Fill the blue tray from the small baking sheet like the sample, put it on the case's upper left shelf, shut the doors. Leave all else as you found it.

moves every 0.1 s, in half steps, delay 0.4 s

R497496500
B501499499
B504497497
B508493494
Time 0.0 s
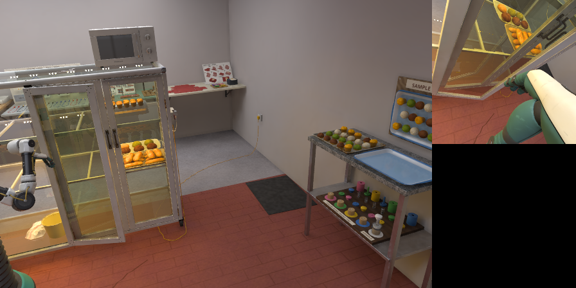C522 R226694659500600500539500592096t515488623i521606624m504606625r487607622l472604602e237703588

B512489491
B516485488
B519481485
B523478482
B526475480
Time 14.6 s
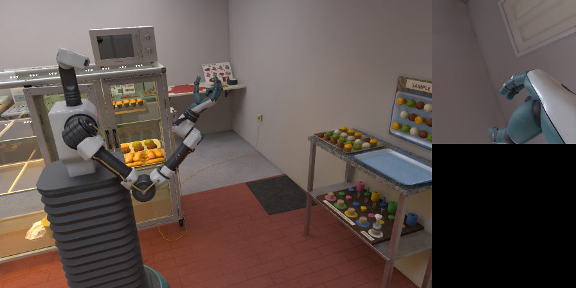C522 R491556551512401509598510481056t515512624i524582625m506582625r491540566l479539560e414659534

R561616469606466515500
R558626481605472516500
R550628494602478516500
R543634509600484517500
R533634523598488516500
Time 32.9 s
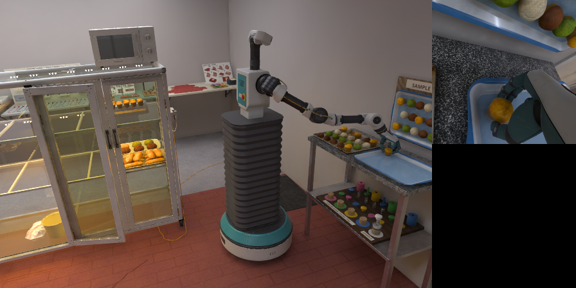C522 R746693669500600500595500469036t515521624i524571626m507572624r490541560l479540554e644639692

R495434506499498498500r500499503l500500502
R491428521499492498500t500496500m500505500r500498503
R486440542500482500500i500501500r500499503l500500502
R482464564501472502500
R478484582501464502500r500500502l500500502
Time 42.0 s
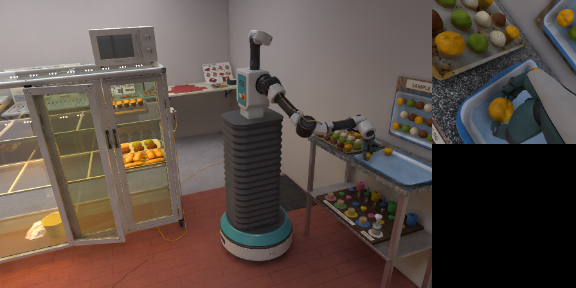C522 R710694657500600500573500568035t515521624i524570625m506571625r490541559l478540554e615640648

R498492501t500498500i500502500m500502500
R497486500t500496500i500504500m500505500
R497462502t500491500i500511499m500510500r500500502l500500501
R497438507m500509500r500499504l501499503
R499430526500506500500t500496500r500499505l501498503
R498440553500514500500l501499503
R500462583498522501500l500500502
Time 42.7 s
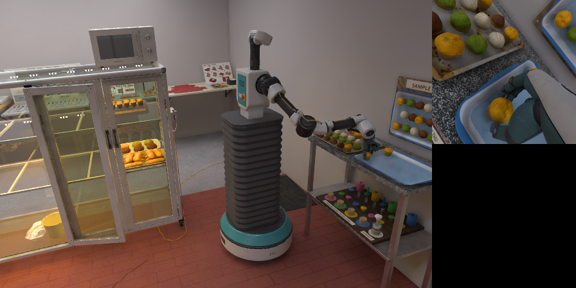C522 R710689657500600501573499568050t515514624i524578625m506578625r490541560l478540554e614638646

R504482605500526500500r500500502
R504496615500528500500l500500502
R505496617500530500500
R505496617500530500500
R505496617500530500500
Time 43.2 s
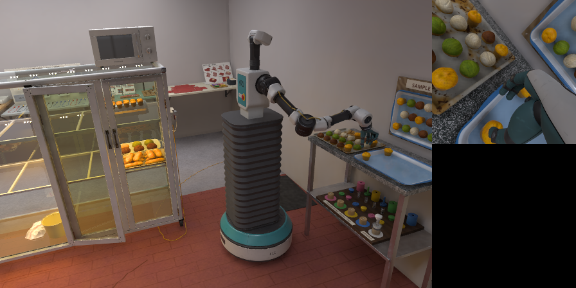C522 R710679671500600500581500558055t515512624i524582625m506582625r490540565l479539558e613640647

R504496615500530500500
R503496614499530498500
R503496614499530498500
R503498614498530501500
R503498614498530501500
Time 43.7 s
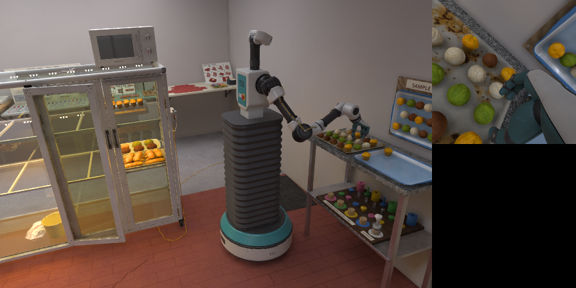C522 R711679700500600501593500536055t515512624i524582625m506582625r491540566l479539560e617661676

R503498614498528501500
R502496606499530498500
R502496599499528498500
R502502592499520498500
R500506583
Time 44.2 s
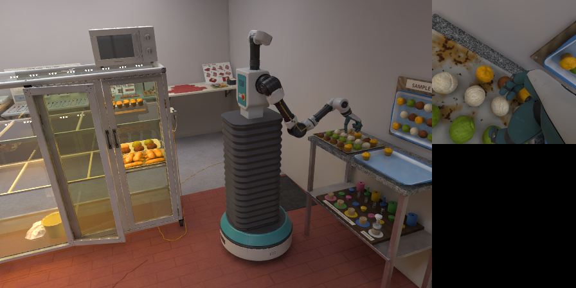C522 R712679729499600501599500510055t515512624i524582625m506582625r491540566l479539560e618666715

R500504554
hold
hold
hold
hold
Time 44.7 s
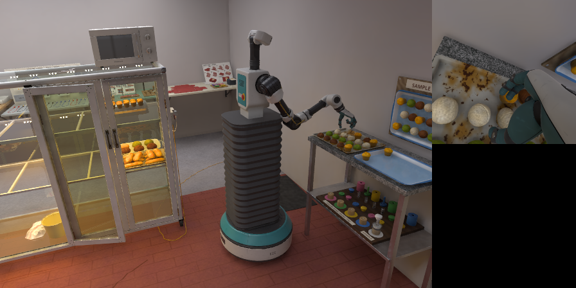C522 R713681750500600500600500496055t515512624i524582625m506582625r491540566l479539560e616660736

R497518502500508500500t500501500i499499500
R496538505500518500500m500499501
R496556505
R497558502500506500500
R497554500
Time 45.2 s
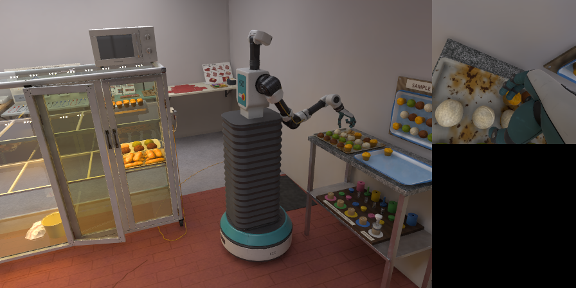C522 R713682750500600500600500495055t515512624i524582625m506582625r491540566l479539560e615661736

R497540500
R498520501
hold
hold
hold
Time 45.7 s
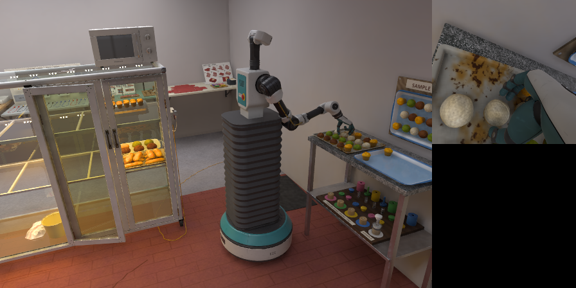C522 R713695751500600500599500488054t515512624i523581625m506581626r491540566l479539560e613663735

Rt500505501i500495501m500494500
hold
Rt500505500i500495500m500494499
Rt500504500i500494500m500494500
Rt500499500i500494500m500499500
Rt500499500i500495500
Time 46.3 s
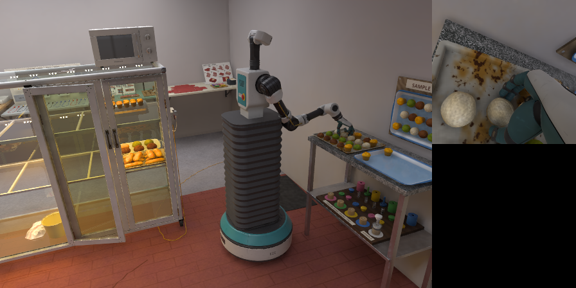C522 R713696751500600500599500488045t515516625i523577626m506576626r491540566l479539560e612663735

Rt500504499i500499499m500498499
Rt501509499i500499499m500496499r500500498l500500498
R497480500r500500497l500500497
R497450500t500507499i500498500
R502424489i500497500m500496499r500500497l501500497
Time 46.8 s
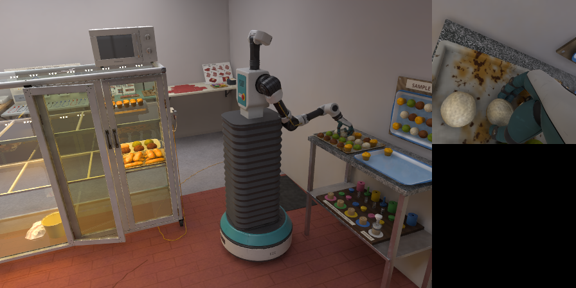C522 R713696751500600500599500488043t515516625i523572626m506574625r491540566l479539560e612663735

R504414468t500505499r500500497
R509430437l500501498
R514460409
R517486390r499501498l500501499
R518496384
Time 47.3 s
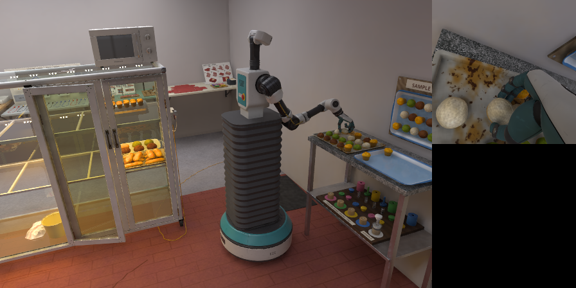C522 R714685748500600500599500488040t515518624i524572625m507573625r491540562l479539555e615661735

R518496384
R517498387
R517496390
R516496388
R517496387
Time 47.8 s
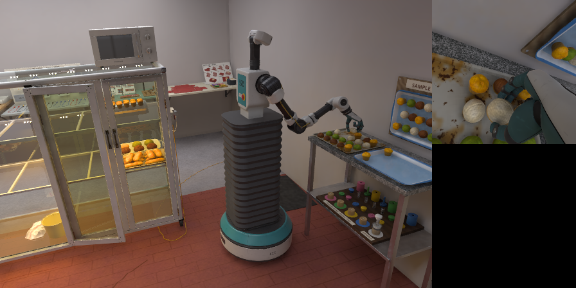C522 R718680722500600501599500488039t515519624i524572625m507573625r490541559l479540554e621663714

R517496387
R517496387
R517496387
R517496390
R519498388t500505500i500497500m500496500r500501499
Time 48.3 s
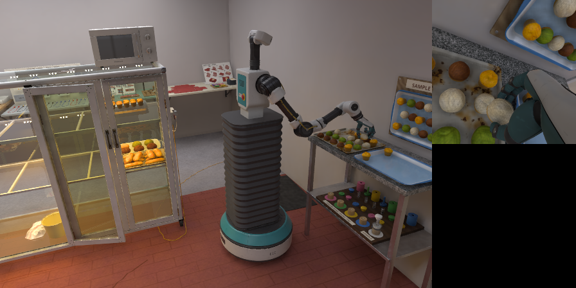C522 R723680693500600501599500488038t515519624i524572625m507573625r490541559l479540554e624660688

R516506395
R514520409
R508520435
R502510469
hold
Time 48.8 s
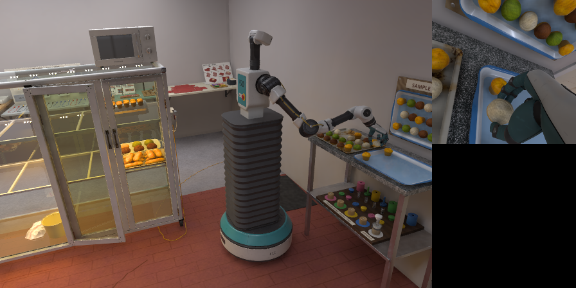C522 R729681665499600501599501488038t515519624i524571626m507572626r490541559l479540554e626650670

hold
hold
hold
hold
R500524503
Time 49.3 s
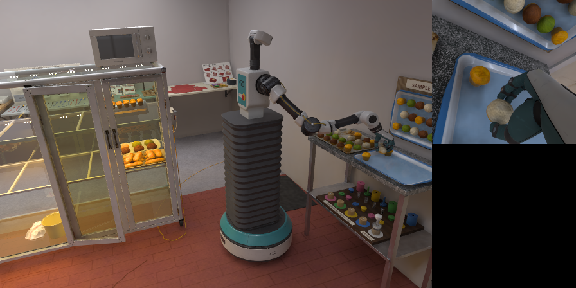C522 R730684656500600500599500488037t515519624i524571626m507572626r490541559l479540554e627648667

R500548503
R498558504
R497548500
R498528501
Rt500507499i499497499m500495498
R497496502
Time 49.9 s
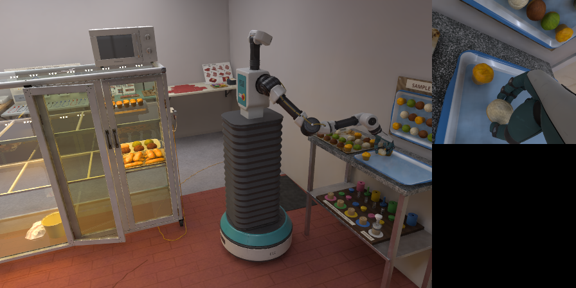C522 R730691656500600501599500488037t515519624i524570626m507571626r490541559l479540554e627649670

hold
hold
R497494500t500503500i500499500m500498500
Rt500499500i501500500m500500501
R498492501t500498500i500502500m500502500
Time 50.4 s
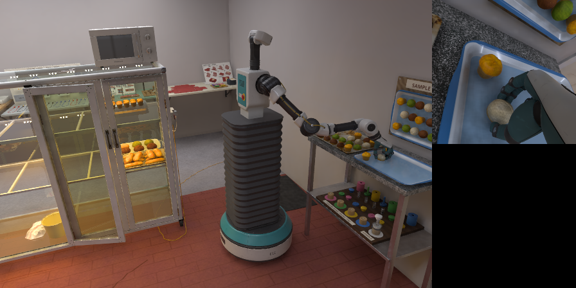C522 R730697656500600500599500488036t515519624i523570625m507571625r490541559l479540554e627650671

R497484502t500496500i500505500m500504500
R497458502t500491500i500511500m500512499r500500502l500500501
R495432503499498498500t500493500i500510500m500510500r500499504l500500503
R491416521499494498500t500497500m500506500r500499505
R481420546500490500500r500499504
R473444569501478502500r500500502l500500502
R466474583501468502500r500500502
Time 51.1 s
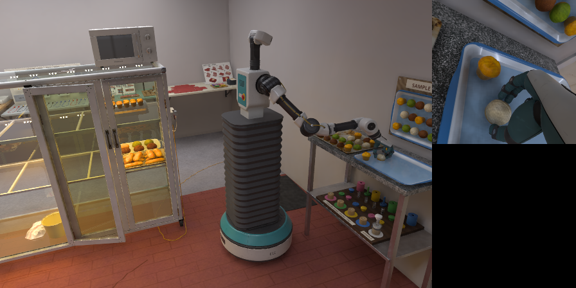C522 R730692656500600500599500488051t515512625i524578625m507579625r490541560l479540554e626649669

R461492597500460500500
R457496609500458500500l500499501
R455496616500458500500
R456496615500460500500
R455498616501458502500l501500501
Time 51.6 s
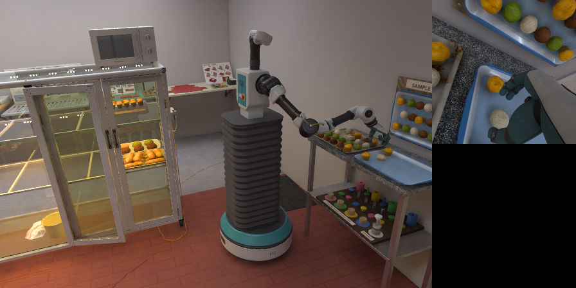C522 R725679670500600500600500506056t515511625i523582625m507582625r490540565l478540558e622651667

R455498616501458502500
R456496615501458502500
R456496615500460500500
R455496616500460500500
R455496613500460500500
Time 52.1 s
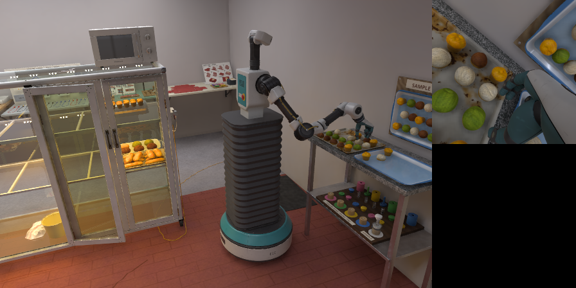C522 R714679699500600500591500541056t515511625i523582625m507582625r490540566l479539559e619660677

R460496602500458500500
R463498593501460502500
R465502589501474502500
R467506585
R477504558
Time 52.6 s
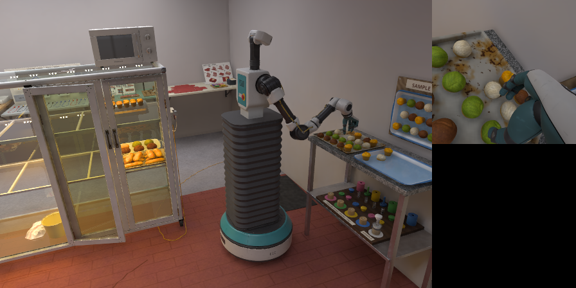C522 R703679727500600499572500570056t515511625i523582625m507582625r490540566l479539560e618666698

hold
hold
hold
hold
hold
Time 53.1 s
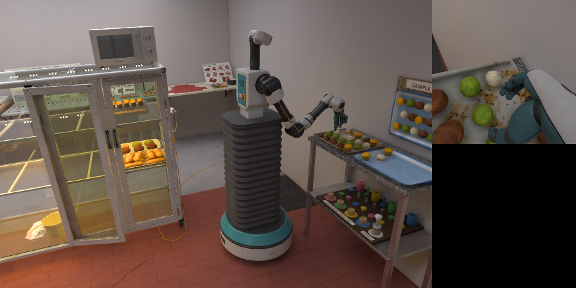C522 R696680745500600500560500580056t515511625i523582625m507582625r490540566l479539560e615667714

hold
R496496505
hold
hold
hold
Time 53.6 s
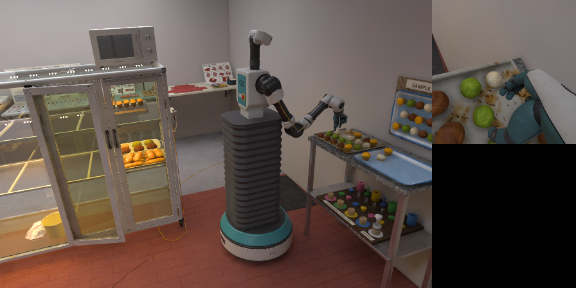C522 R697680745500600500560500580056t515511625i523582625m507582625r490540566l479539560e615667714

R498520501t500503500i500499500m500498500
R498544501t500506499i500497500m499497499r500500497l500500498
R496562501t500502500i500498500m500498500r499500500l500499500
R496560501t500499500i501500500m500501500r500500501
R496552501i500501500m500501500l500500501
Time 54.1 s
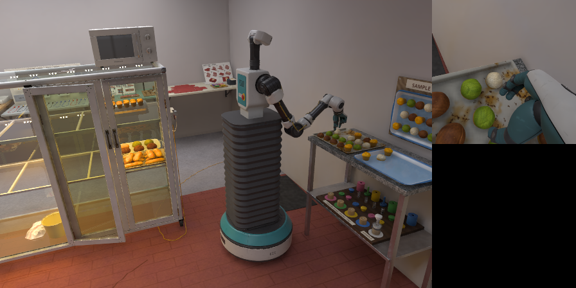C522 R696680745500600500560500580056t515511625i523582625m507582625r490540566l479539560e614668714

R497538502
R498520501
hold
hold
hold
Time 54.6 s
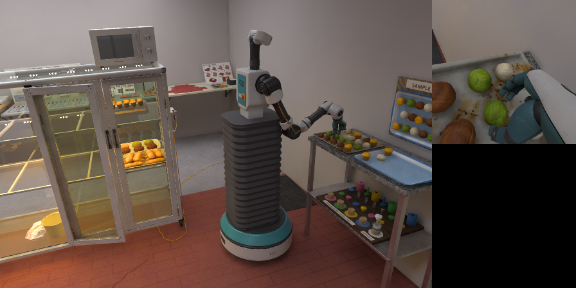C522 R696695745500600500560500580053t515513624i524581625m506581625r490540566l479539560e610670713

hold
hold
hold
R497496500
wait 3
Rt500505500i500495500m500495500
hold
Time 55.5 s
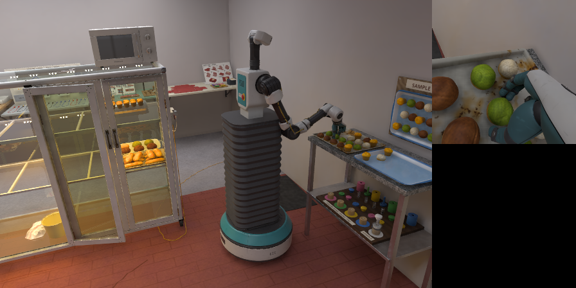C522 R696697745500600500560500580053t515513624i523581625m506581625r490540566l479539560e609670712

Rt500505500i500495500
Rt500504500i500495500m500496500
Rt500504500i500495500m500496500
Rt500499500i500501500m500496500
Rt500504500i500499500m500499500r500500499
Rt500507499i500498500r500500497l501500497
R498482501
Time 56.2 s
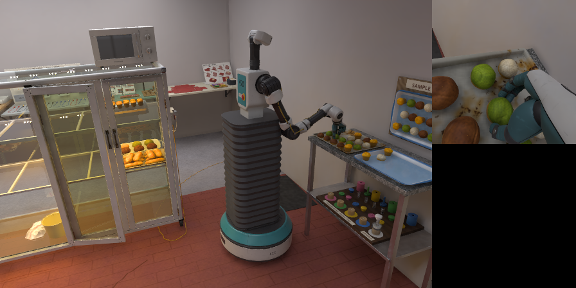C522 R696697745500600500560500580042t515518625i524574626m506574625r490540566l479539560e609670712

R498454501t500507499i500496499m500497499r500500497
R500426490m500496499r500500497l500500498
R503414470l500500498
R508428443500502500500r500501498l500501498
R513458415500504500500
R514486396500506500500
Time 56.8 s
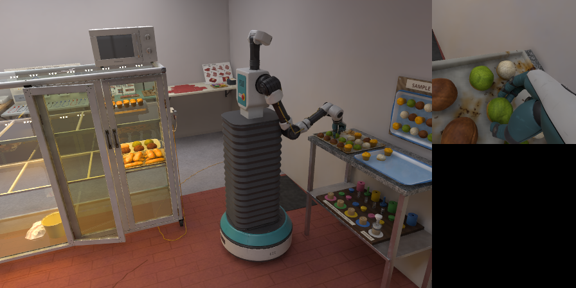C522 R696689744500600500560500580039t515520624i524573625m506574625r490540562l479539556e611669712

R515496391500506500500r499501498l500501499
R517498390500506500500
R517496392500506500500
R517496392500506500500
R517496392502506499500
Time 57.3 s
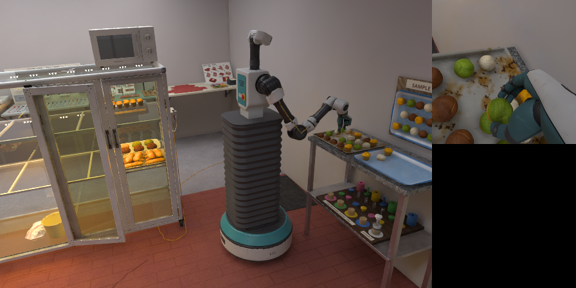C522 R700680726500600500563500578038t515520624i524573625m506574625r490541560l479540554e616665688

R517498390500506500500
R517496390500506500500
R517496390500506500500
R518496394499506498500
R517498392499506498500
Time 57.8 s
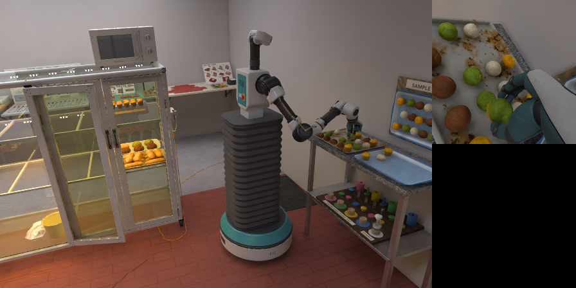C522 R704680699500600500566500575038t515520624i524573625m506573625r490541559l478541554e615652660

R517498392
R517498392500506500500
R517500392500506500500
R516508398499506498500
R513520412
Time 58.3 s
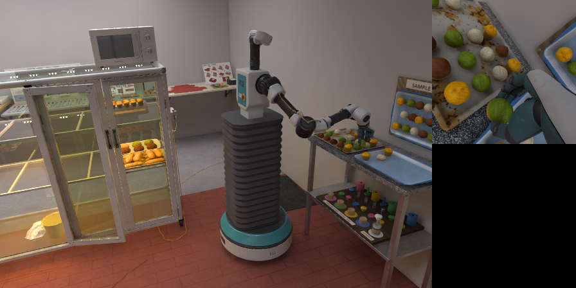C522 R710680668500600500570500571037t515521624i524573625m506573625r490541559l478541554e615638647

R509520440
R503512473
R499500496
R497496502498500501500
hold
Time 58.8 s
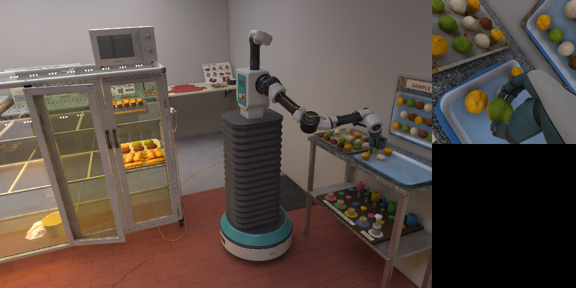C522 R714684645501600501573499569037t515521624i524572625m506573625r490541559l478541554e621633648

hold
Rt501505499i499497500m500497499
hold
hold
R496494505
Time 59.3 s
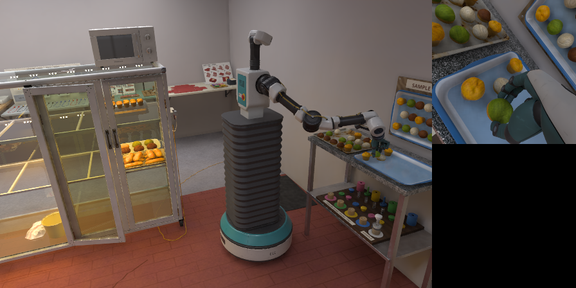C522 R714685643500600500573500569037t515521624i524572625m506573625r490541559l478541554e623633649

hold
hold
hold
R496524501
R494550502
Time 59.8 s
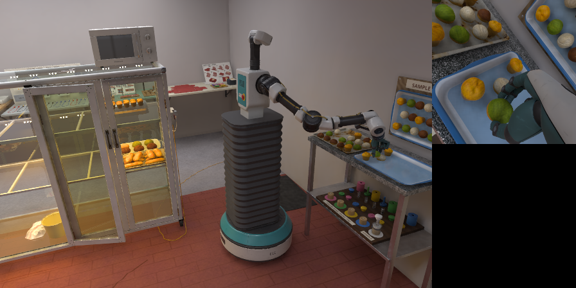C522 R714685644500600500573500569036t516521624i523572625m506573625r490541559l478541554e622634649

R495560503
R497546502
R497526502
hold
hold
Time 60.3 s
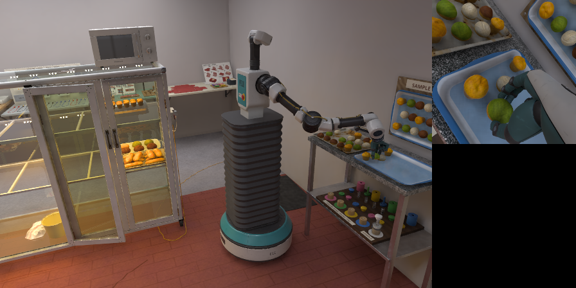C522 R714693644500600500573500569036t516521624i523572625m506573625r490541559l478541554e624636652

hold
Rt500503500i500498500m500498500
R497494502t500501500i500499500m500499500
R497492502t500499500i500501500m500501500
R497486502t500497500i500504500m500504500
R497462502t500495500i500506500m500506500
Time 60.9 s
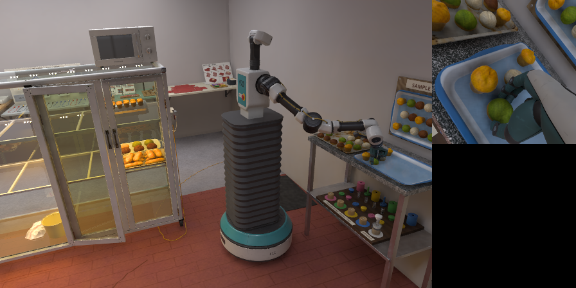C522 R714697644500600500573500569036t516521624i523572625m506572625r490541559l478541554e625637654

R496436505t500492500i500508500m500508500r500500502l500500502
R495418521500498500500i500506500l500500503
R497416544500496500500l501498503
R500440572500488500500r500500502l501498503
R503470594500478500500l501499503
R505490607500474500500t499499500r500500502l500500502
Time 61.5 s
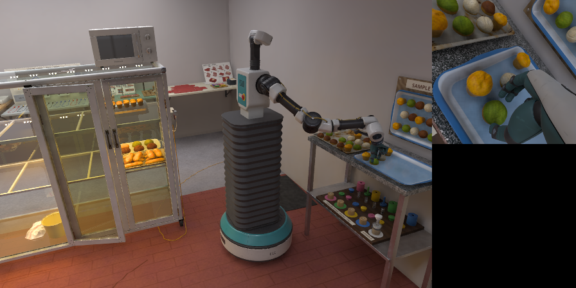C522 R714688644500600500573500569051t516514624i523580625m506580625r490541560l478541555e622635649

R506494611502474499500r500500502
R504496613501476502500r500500502
R504496613500478500500r500500502
R503496614500478500500
R504496613500476500500r500499501
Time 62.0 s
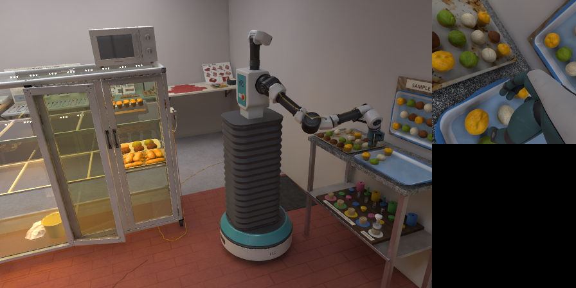C522 R715679664500600500562500579055t515511624i523582625m506582625r490541563l478539559e624639654

R504496613500476500500
R504496613500478500500
R503496614500478500500
R504496613502476499500
R502496606500476500500
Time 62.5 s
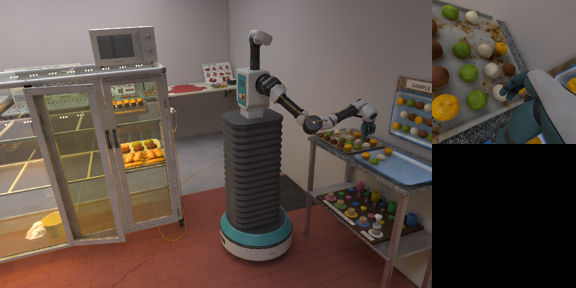C522 R716679692500600500544500590056t515511624i523582625m506582625r490541565l478539559e631647673

R502498602500476500500
R503502596500484500500
R503506586
R500502554
hold
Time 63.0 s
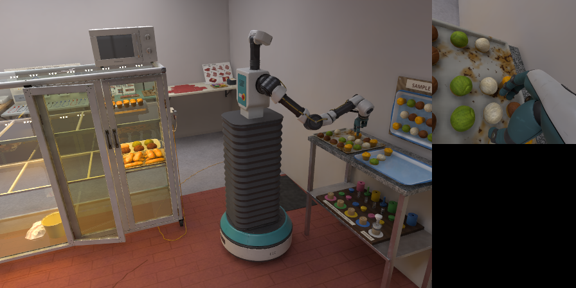C522 R718679720500600500525500597056t515511624i523582625m506582625r490540566l478539559e638648695

hold
hold
hold
hold
R498520504t500501500
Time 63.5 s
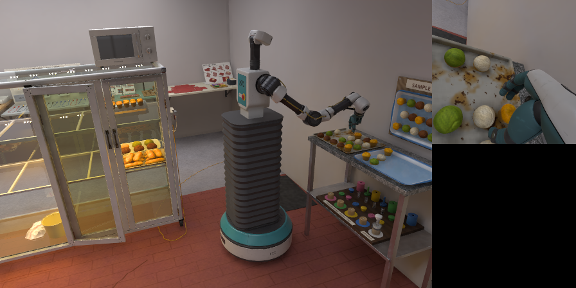C522 R718680734500600500521500598056t515511624i523582625m506582625r490540566l478539559e639648705

R498544504t500506500i500497500m500498500r500500499l501500499
R495560503t500501500i501500500m500500501r500500501l501500501
R498560504i501500500m500499500r500500501
R496552505i500501500
R497538502
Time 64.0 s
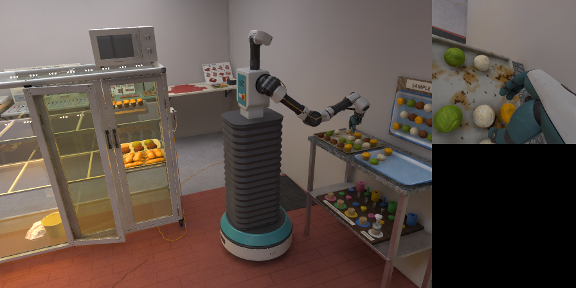C522 R718684734500600500521500598054t515513624i523581625m506582625r490540565l478539559e639648705

R497520502
hold
hold
R497496500
hold
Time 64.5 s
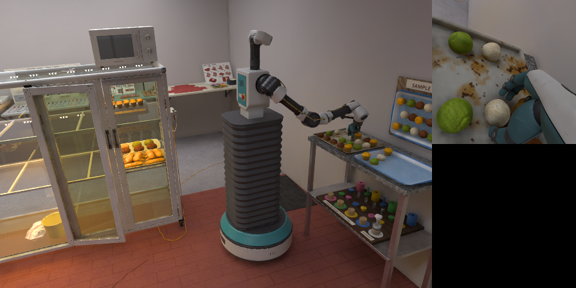C522 R718696734500600500521500598054t515512624i524581625m506581625r490540566l479539560e638650706

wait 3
R497496500
hold
hold
R498496501
hold
Rt500505500i500495500m500496500
hold
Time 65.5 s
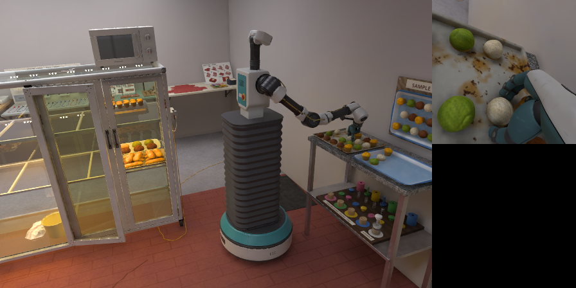C522 R718697734500600500521500598054t515512624i524581625m506581625r490540566l479539560e637650706

Rt500505500i500495500m500496500
Rt500504500i500495500m500496500
Rt500504500i500495500m500496500
Rt500499500i500499500m500496500
Rt501502500i500499500m499500500
Rt501507499i500497499m500499499r500500498l500500498
R497480500r500500497
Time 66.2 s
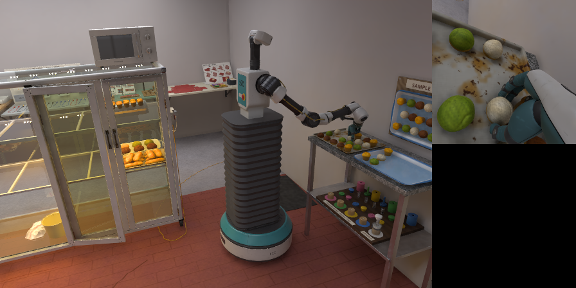C522 R718697734500600500521500598042t515517624i524574626m506574625r490540566l479539560e638650706

R497450500i500496499m500497499r500500497l500500497
R497424490m500497500r500500497
R496416473500504500500r500500497l501500498
R496432446500512500500m500498500r500500497l501501498
R497460416500522500500
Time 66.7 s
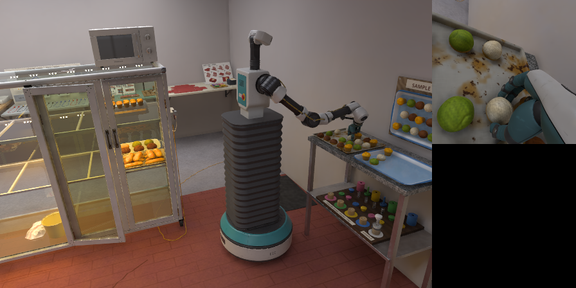C522 R718693734500600500521500598040t515519624i524574625m506574624r490540564l479540558e638650705

R497486396500528500500r500501498l500501498
R497496386500530500500
R496498385500530500500
R496498387500528500500
R497496386500528500500
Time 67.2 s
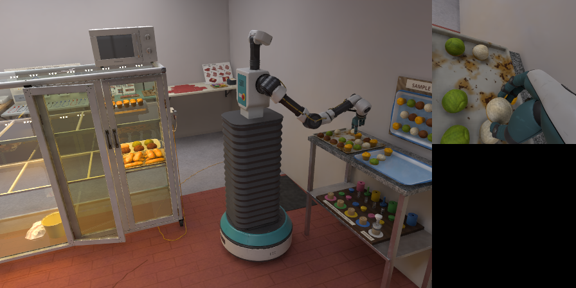C522 R718680719500600500533500594039t515519624i524573625m506573625r490540560l479541554e636650692

R497496386500528500500
R496496385500528500500
R496498385500528500500
R496496387500528500500
R496496387500528500500
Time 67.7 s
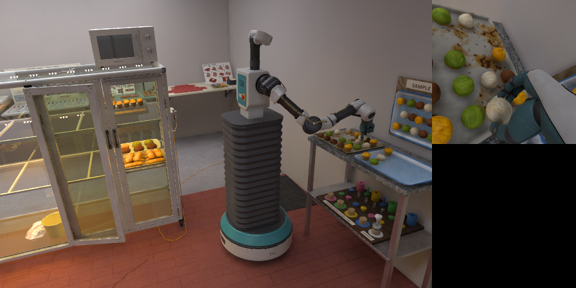C522 R719680689500600500556500583039t515519624i524573625m506573625r490541559l479541554e629647670

R496496385499528498500
R496496385497530500500
R497498389498530501500
R496500397500528500500
R497508409499522498500
